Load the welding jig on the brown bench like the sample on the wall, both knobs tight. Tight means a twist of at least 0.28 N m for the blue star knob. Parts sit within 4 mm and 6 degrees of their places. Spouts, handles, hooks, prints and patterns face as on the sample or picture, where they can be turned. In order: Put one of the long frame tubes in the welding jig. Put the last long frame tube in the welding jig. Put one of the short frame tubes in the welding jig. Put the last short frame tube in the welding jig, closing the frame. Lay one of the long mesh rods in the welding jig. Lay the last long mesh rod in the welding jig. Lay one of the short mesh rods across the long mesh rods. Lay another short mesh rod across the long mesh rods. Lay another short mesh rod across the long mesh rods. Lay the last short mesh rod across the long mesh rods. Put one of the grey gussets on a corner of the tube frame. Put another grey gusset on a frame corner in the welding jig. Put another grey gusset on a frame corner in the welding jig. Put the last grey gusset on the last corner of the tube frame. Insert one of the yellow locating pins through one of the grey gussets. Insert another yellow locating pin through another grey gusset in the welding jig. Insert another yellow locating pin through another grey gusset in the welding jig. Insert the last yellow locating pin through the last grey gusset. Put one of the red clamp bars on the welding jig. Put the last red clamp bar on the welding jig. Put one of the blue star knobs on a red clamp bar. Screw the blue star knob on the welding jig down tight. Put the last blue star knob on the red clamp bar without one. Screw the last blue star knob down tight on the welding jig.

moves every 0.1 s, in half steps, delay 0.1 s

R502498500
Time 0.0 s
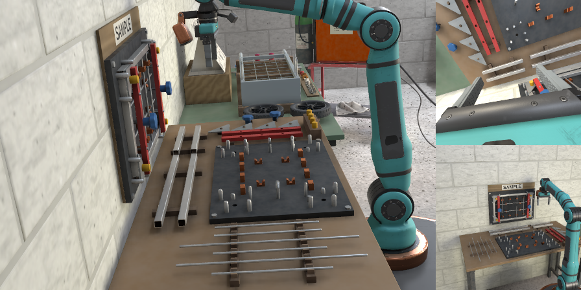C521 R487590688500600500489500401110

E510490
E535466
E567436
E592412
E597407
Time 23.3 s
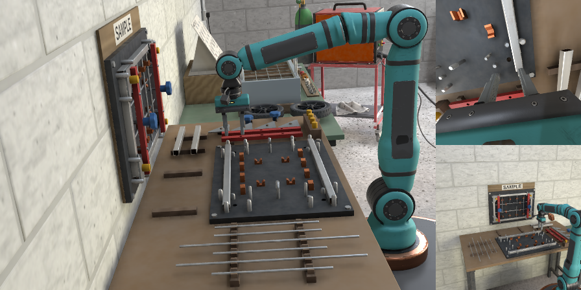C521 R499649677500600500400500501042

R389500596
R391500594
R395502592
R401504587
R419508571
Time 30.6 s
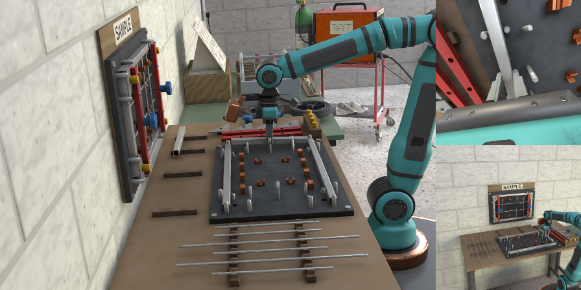C521 R530659676496600500499500400020

R500514500
R500512500500500496500
R500510500
hold
hold
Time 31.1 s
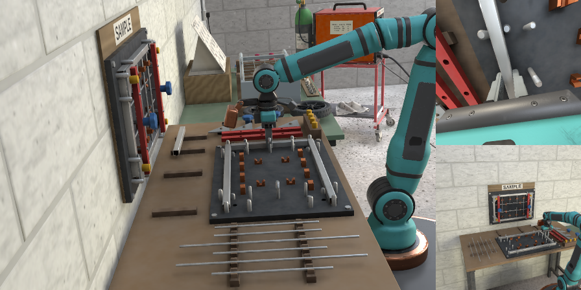C521 R530663676500600500499500400020

hold
R502500500500500500513
hold
hold
hold
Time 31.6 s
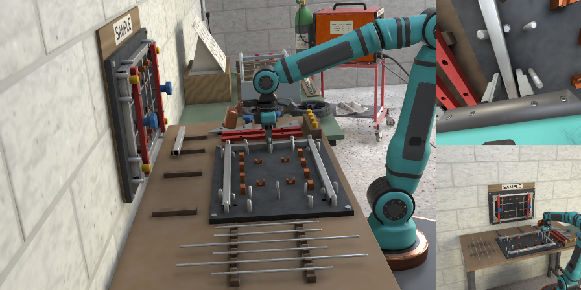C521 R530663676500600500499500400033

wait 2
R502482500
R502462500
R502428500
R496406502500502500500
R474414512500516500500
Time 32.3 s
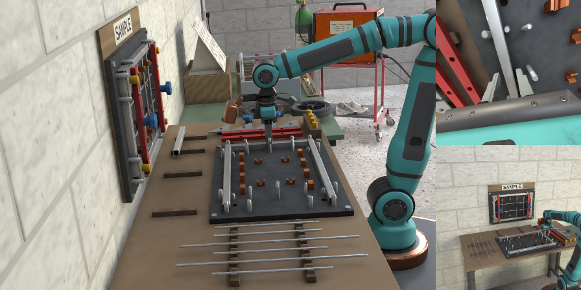C521 R530657676500600500499500400033

R450438523500530500500
R429470532500542500500
R419488535500546500500
R416496536500548500500
R418498536500550500500
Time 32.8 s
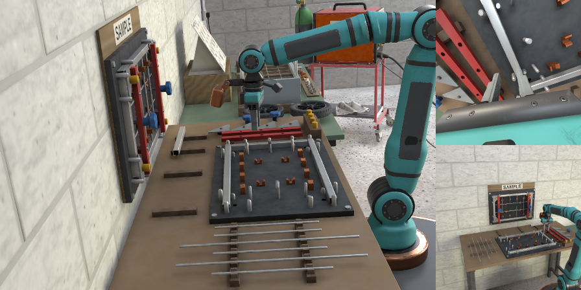C521 R518647681500600500476500403033

R417498538500550500500
R418498537500548500500
R416498538500548500500
R417498536500548500500
R416498536501548502500
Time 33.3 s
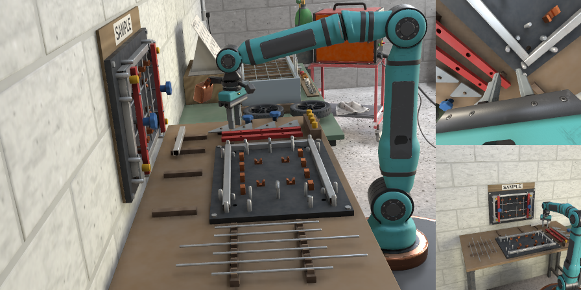C521 R501647689500600499444500417033

R417498536501548502500
R417498539501548502500
R418498539500548500500
R417500536500548500500
R418500535500548500500
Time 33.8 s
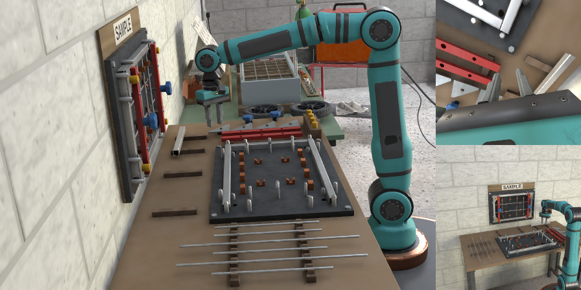C521 R483647697500600499419500442033

R416498536500550500500
R416498538502550501500
R417498538502550501500
R417500536502548501500
R420502534500546500500
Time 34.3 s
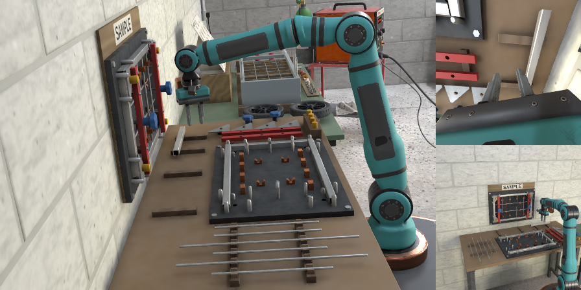C521 R466647704500600500403500474033

R425508532500542500500
R441518527500534500500
R458528520500526500500
R477526511
R490518504
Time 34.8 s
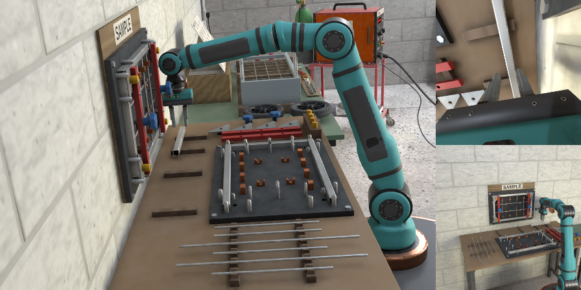C521 R453651710500600500400500500033

R498508500
hold
hold
hold
R502512500500500500509
R502528500
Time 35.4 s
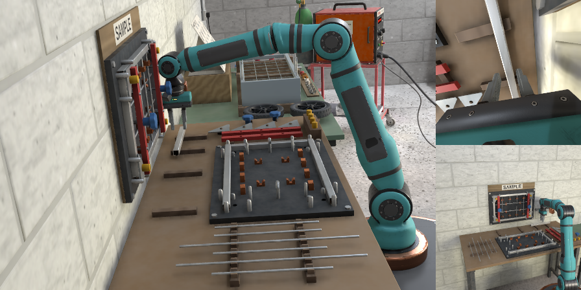C521 R452652710500600500400500501033

R500548500
R500554498
R502546498
R502528498
hold
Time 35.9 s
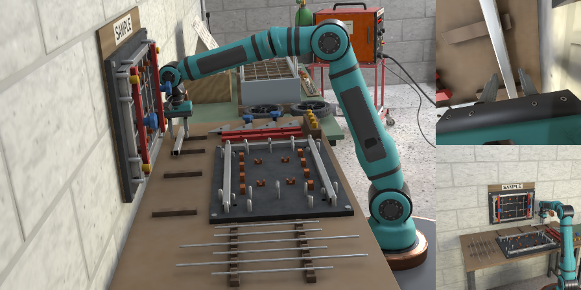C521 R451662710500600500400500501042

R502502500
hold
hold
R502498500500500502460
R502498498500500502460
R502498498500500502464
